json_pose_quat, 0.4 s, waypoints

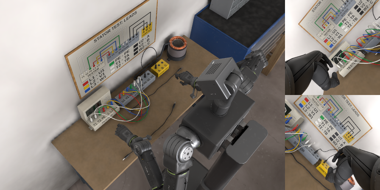R 400 -231 1012, 51 -5 -86, 86 7 51, 9, tips 15 24 91, 15 55 91, 5 37 62, -8 34 55, -18 33 50. L 404 239 1010, 51 4 -86, -86 8 -50, 8, tips 15 -24 91, 15 -54 91, 6 -37 62, -8 -34 55, -18 -33 50. Base. Camera -108 608 2383, 37 -38 -85, -72 -70 1
{"right": {"position": [0.400, -0.231, 1.012], "rotation": [0.213, 0.661, 0.700, 0.164], "gripper": 0.009, "thumb": [0.015, 0.024, 0.091], "index": [0.015, 0.055, 0.091], "middle": [0.005, 0.037, 0.062], "ring": [-0.008, 0.034, 0.055], "little": [-0.018, 0.033, 0.050]}, "left": {"position": [0.404, 0.239, 1.010], "rotation": [0.204, -0.659, 0.705, -0.166], "gripper": 0.008, "thumb": [0.015, -0.024, 0.091], "index": [0.015, -0.054, 0.091], "middle": [0.006, -0.037, 0.062], "ring": [-0.008, -0.034, 0.055], "little": [-0.018, -0.033, 0.050]}, "base": [0.000, 0.000, 0.000]}

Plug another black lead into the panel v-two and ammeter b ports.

{"right": {"position": [0.402, -0.237, 1.010], "rotation": [0.210, 0.662, 0.700, 0.165], "thumb": [0.015, 0.025, 0.091], "index": [0.015, 0.054, 0.091], "little": [-0.017, 0.033, 0.050]}, "left": {"position": [0.406, 0.233, 1.011], "rotation": [0.205, -0.659, 0.705, -0.164], "little": [-0.017, -0.033, 0.050]}, "base": [0.000, -0.001, 0.000]}
